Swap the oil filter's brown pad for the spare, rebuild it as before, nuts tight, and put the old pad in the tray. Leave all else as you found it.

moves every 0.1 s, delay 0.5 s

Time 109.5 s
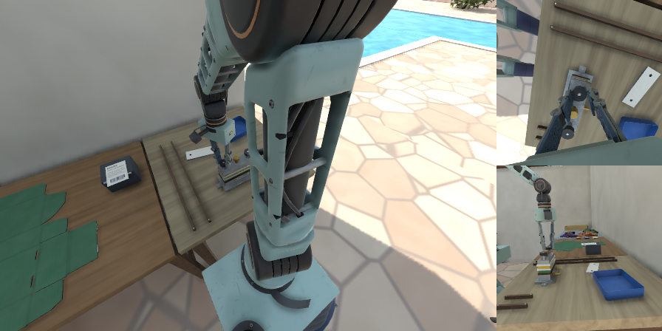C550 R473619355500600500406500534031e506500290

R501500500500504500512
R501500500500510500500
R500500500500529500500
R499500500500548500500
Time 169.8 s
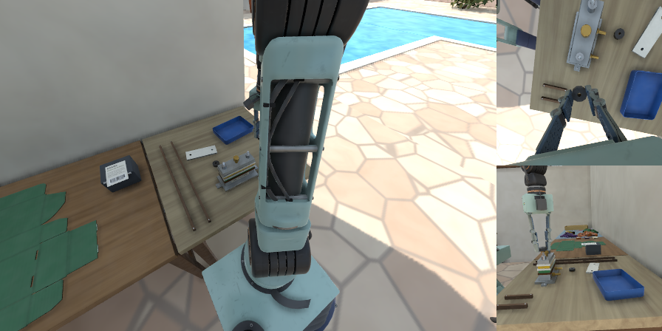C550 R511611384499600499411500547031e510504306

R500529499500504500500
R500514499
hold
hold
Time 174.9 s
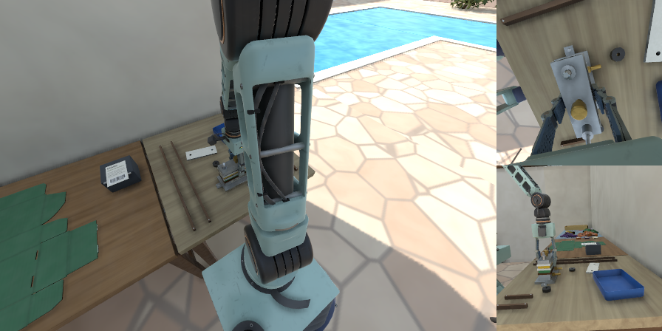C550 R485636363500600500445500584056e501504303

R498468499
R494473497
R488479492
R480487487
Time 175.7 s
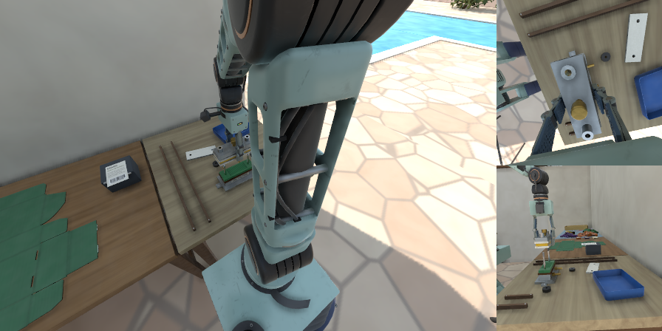C550 R485612362500600500445500584056e507499287

R467498479
R468499479499500500500
R469499480
R468501480
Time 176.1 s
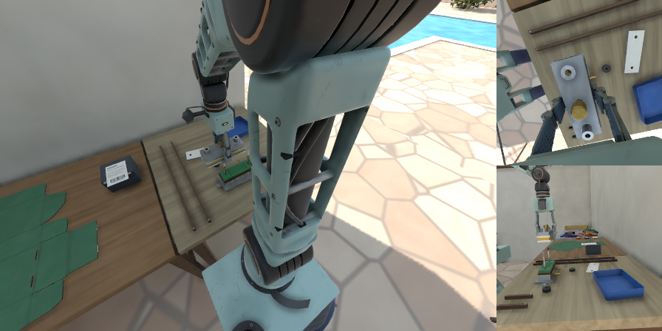C550 R473607355500600501445500584056e507499283

R469504480
R470509481
R472515482
R478521485
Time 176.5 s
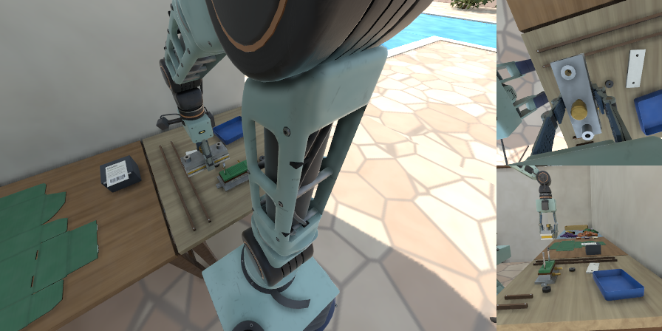C550 R459607346501600500445500584056e505499282

R485528490
R492532495
R497536498
R500537499
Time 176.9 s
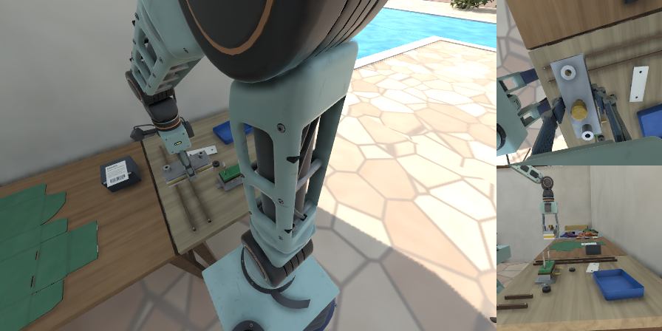C550 R447609338501600500445500584056e502499284

R501535500
R500533500
R500531500e481510514
R500524500e484509510
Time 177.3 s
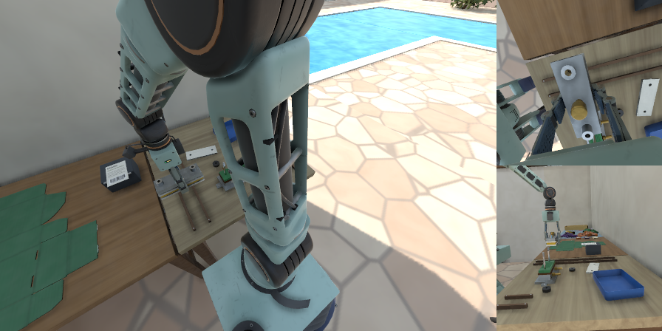C550 R438622332500600500445500584056e495501290

R501517500
R501509500
R500502500
hold
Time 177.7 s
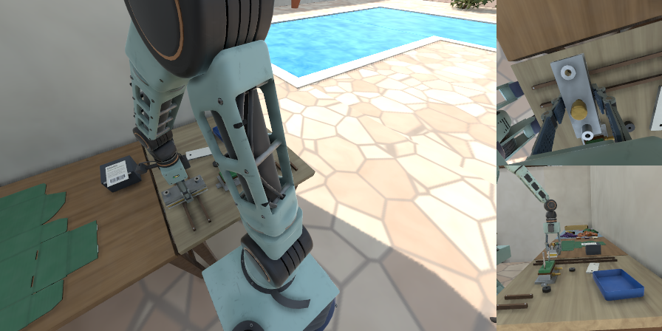C550 R438639332500600500445500584056e487505298

hold
R500501500500500500517
hold
hold
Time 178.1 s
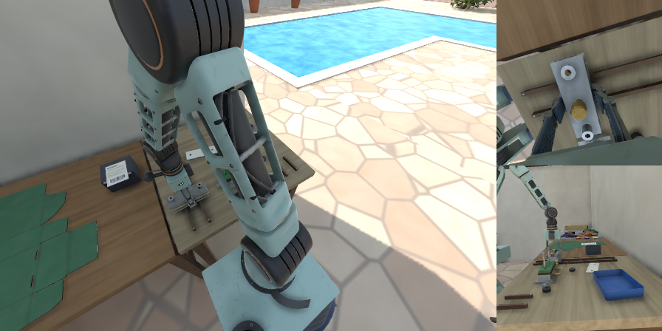C550 R438648332500600500445500584057e482508302

hold
hold
hold
R500493500
R500479500
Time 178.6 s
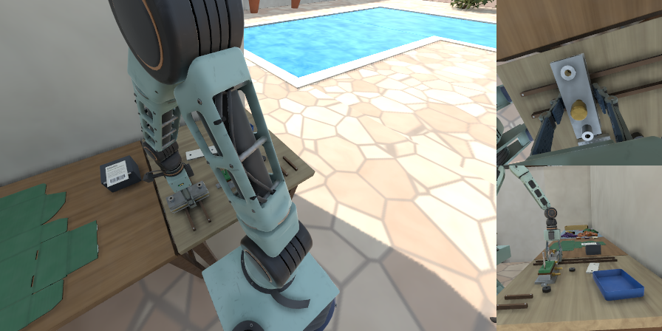C550 R437648332500600500445500584067e482508302

R500463500
R500450500
R501446500
R504447502
R513457508
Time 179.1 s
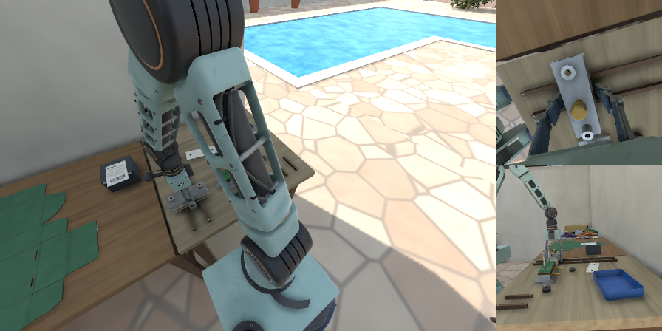C550 R438648332500600500445500584074e482508301

R527469517
R540482526
R548493531
R552499533
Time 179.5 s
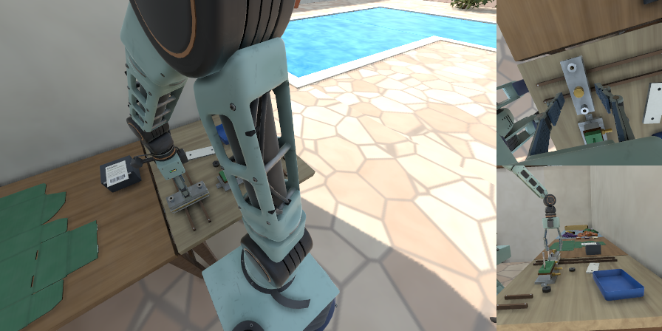C550 R437630332499600501445499584074e493502291

R554500535
R554501534
R550504532
R541512527
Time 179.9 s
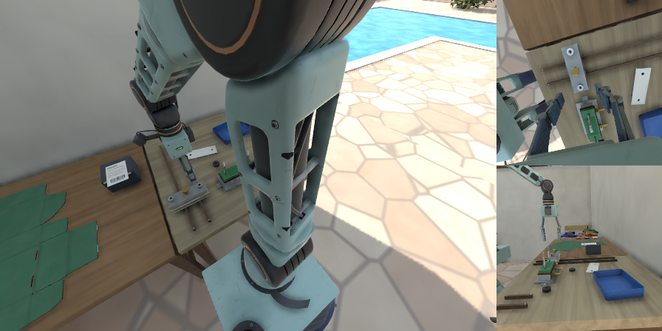C550 R449613339499600500445499584074e502499284

R528523518501501499500
R514534509
R505544503
R500544500
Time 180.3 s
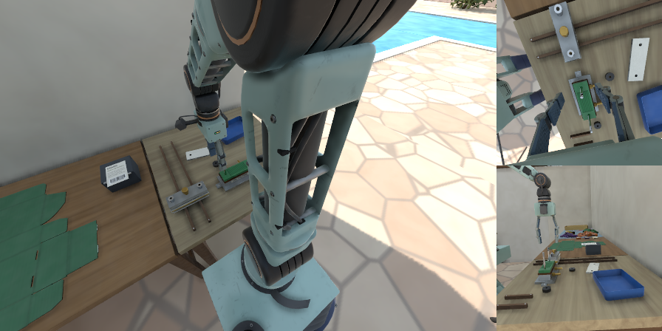C550 R472612354499600499445500584074e505499285

R499536499
R500521499
R500508500
hold
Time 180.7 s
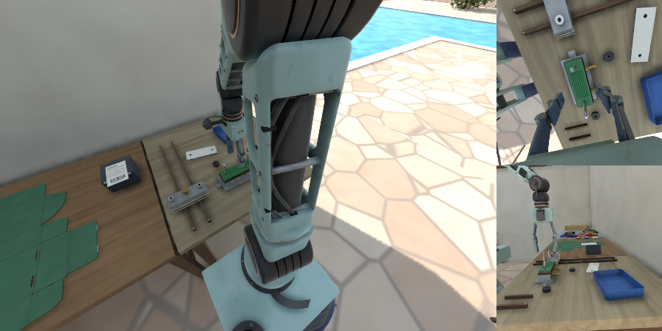C550 R485620362500600500446500584074e504501294

hold
hold
hold
R500500500500500500470
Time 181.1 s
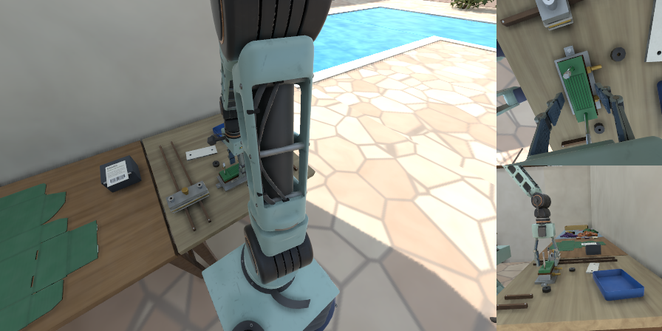C550 R485637363500600500446500584074e501504303

hold
hold
hold
hold
hold
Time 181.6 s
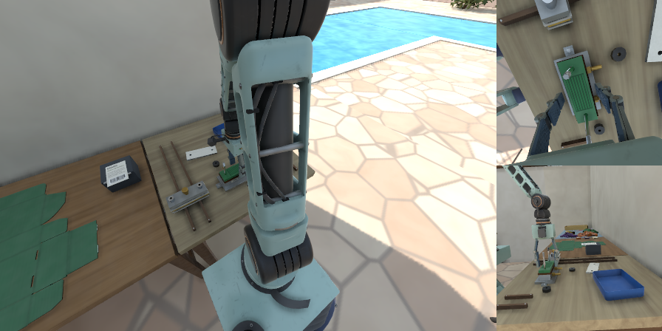C550 R485638363500600500446500584074e501504304

R500493500
R500481500
R500471500
R500466500
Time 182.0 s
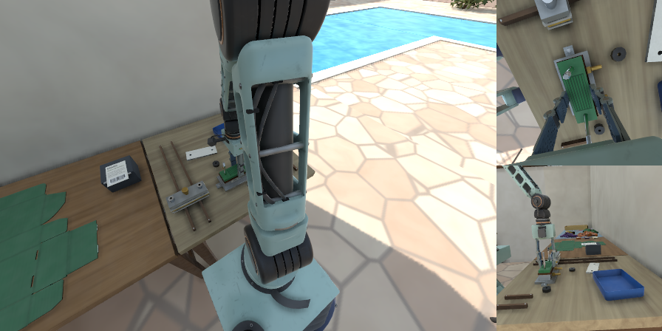C550 R485638363500600500446500584049e501504304

R500464501
R500464500
R498465500
R495466500
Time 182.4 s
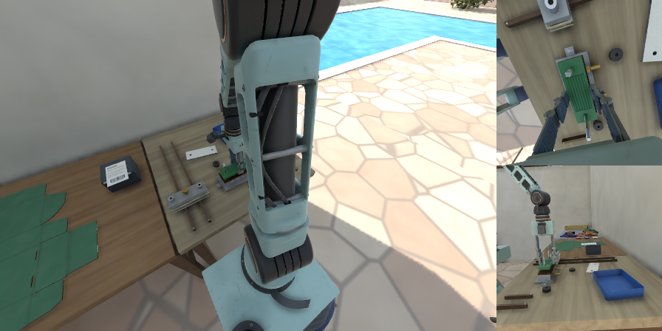C550 R485632363500600500446500584049e502503301

R485473498
R469482496
R454491494
R444497493
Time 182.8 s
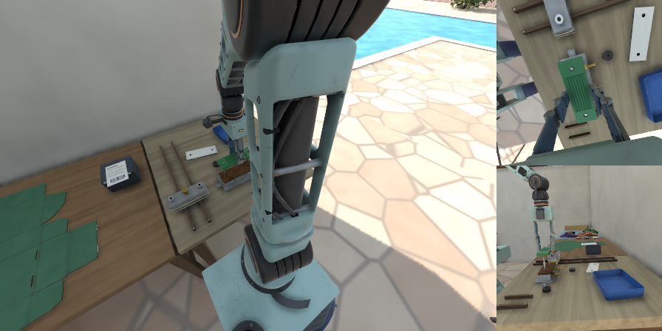C550 R485618363500600501446500584049e505500291

R439500492
R437500492
R438502492
R438506492
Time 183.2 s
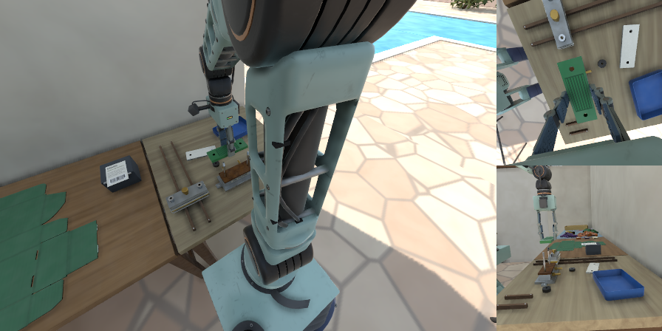C550 R475606361500600500446500584049e506499287

R445515492
R454526493
R469539496
R485551499
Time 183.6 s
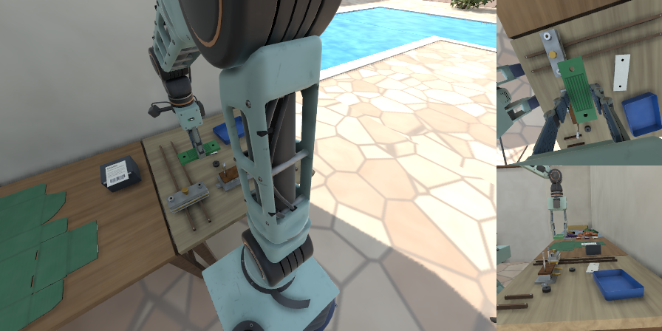C550 R452605358501600500446500584049e499501292

R496558500499500501500e479516518
R500558500
R502549500
R502535501
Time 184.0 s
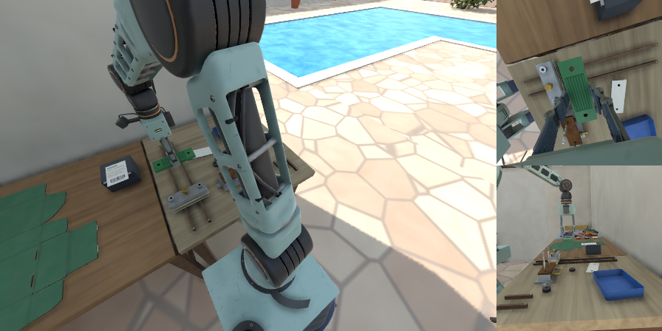C550 R426614354501600500446500584049e487506301

R502522500
hold
hold
R500501501500500500500
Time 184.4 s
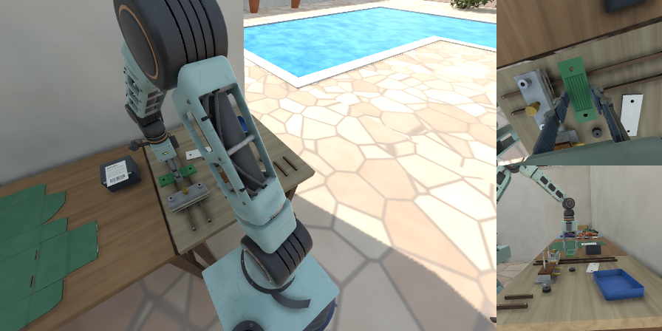C550 R423636354500600499446501584049e477513309

hold
hold
R500501500500500500525
hold
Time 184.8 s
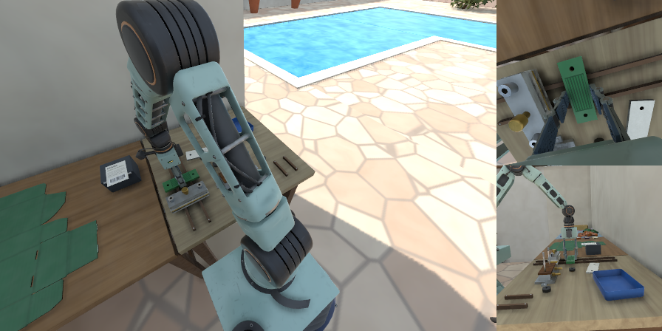C550 R423646354500600500446500584049e473517313

hold
hold
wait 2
R500493500
R500481500
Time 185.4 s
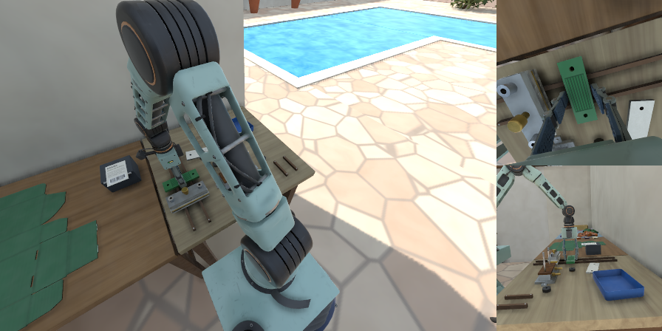C550 R423646354500600500446500584063e473517313

R500466500
R500453500
R501447500
R504450500
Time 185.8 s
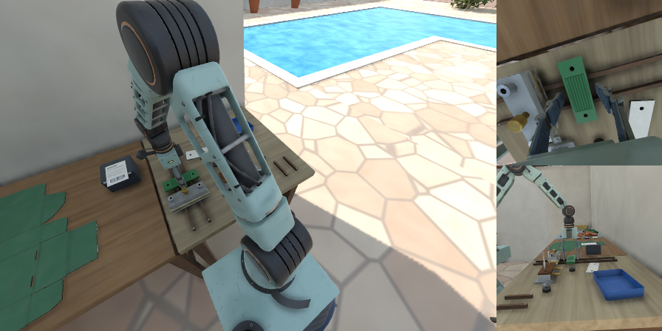C550 R423646354500600500446500584074e473517313

R514460502
R530470504
R544482506
R554492507
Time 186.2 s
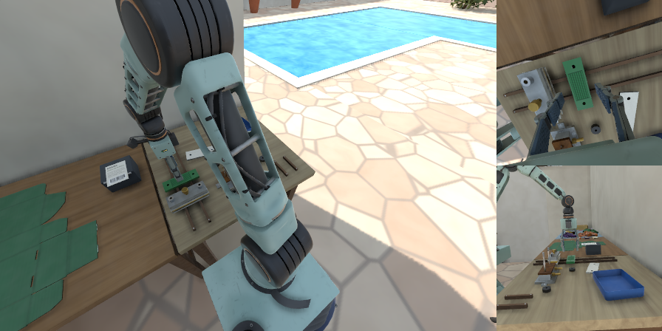C550 R423629354499600500446500584074e479512308

R559498508
R561500509
R560501508
R559501508
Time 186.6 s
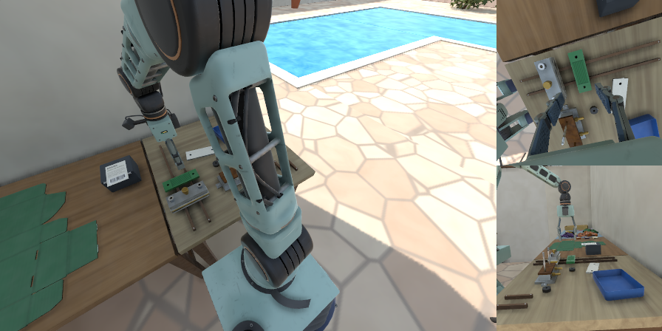C550 R433613355500600500446500584074e488506300

R555503508
R549508507
R536518504
R520530502
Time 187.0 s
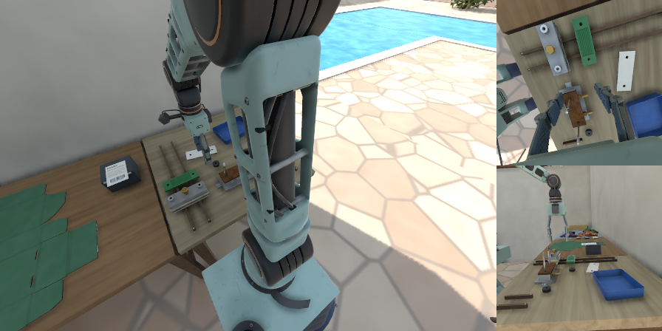C550 R455612359499600500446500584074e499501294

R507540502
R502547501
R501544500
R500532500
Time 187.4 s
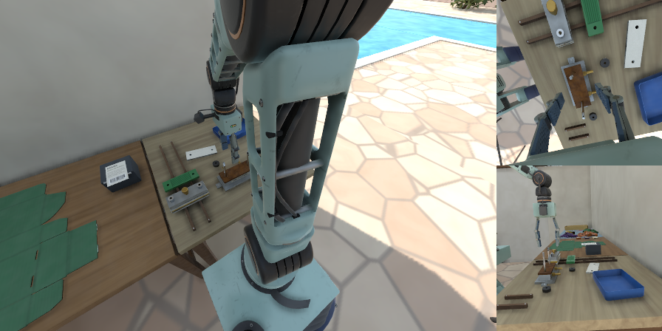C550 R479614362499600500446500584074e505500290

R499519499501500500500
R500508499
R500501500
hold
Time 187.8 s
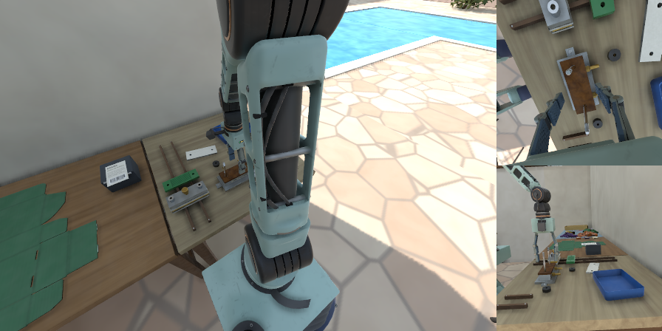C550 R485633363500600499446501584074e503502300

hold
hold
R500500500500500500478
hold
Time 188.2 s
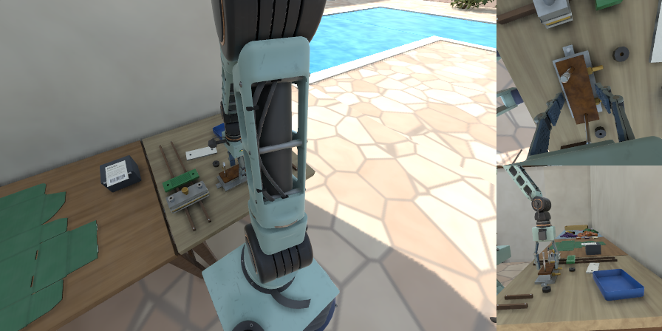C550 R485640363500600500446500584074e501505306

hold
hold
hold
hold
R500493500500500500494
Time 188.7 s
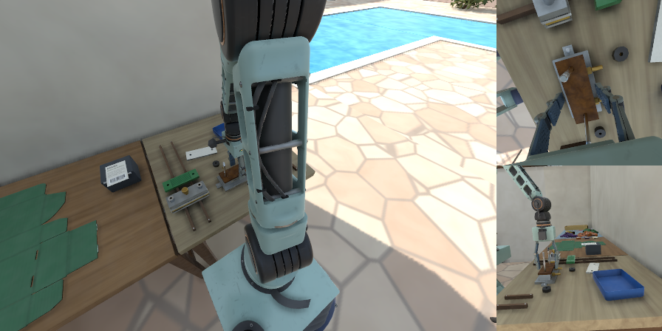C550 R485640363500600500446500584074e501505306

R500481500
R500469499
R500463500
R500461500
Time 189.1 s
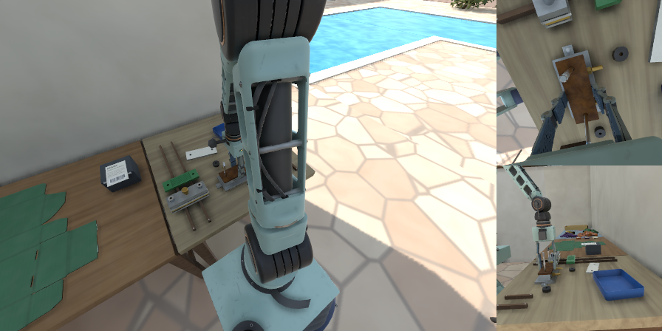C550 R485640363500600500446500584057e501505306

R500460500
R499462502
R499465505500499500500
R498472516
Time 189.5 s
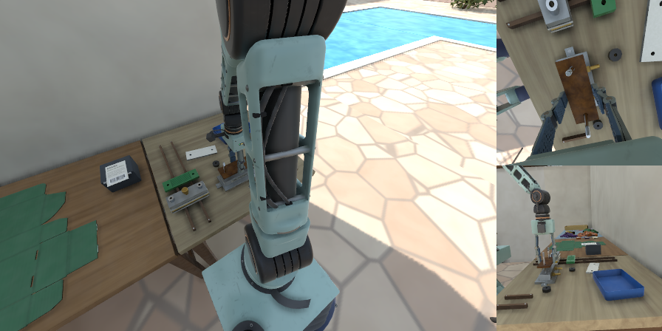C550 R485630363500600500446500584057e503503300

R496481532501499501500
R494492547501499501500
R493498556501498501500
R492500561502498502500
